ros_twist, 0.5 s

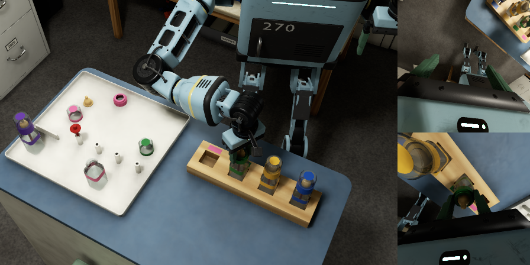R 445 -127 915, 0 0 -100, 63 -78 0, 45. L 273 207 1197, 0 0 -100, 0 -100 0, 110. Base. Camera 1186 -163 2019, -59 -7 -81, -12 99 0

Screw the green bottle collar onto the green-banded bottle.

right_twist: {linear: {x: -0.001, y: 0.001, z: -0.001}, angular: {x: 0.00, y: -0.03, z: -1.97}}
right_gripper: {position: 0.037}
left_twist: {linear: {x: 0.000, y: 0.000, z: 0.000}, angular: {x: 0.00, y: 0.00, z: 0.00}}
left_gripper: {position: 0.110}
cmd_vel: {linear: {x: 0.000, y: 0.000}, angular: {z: 0.000}}
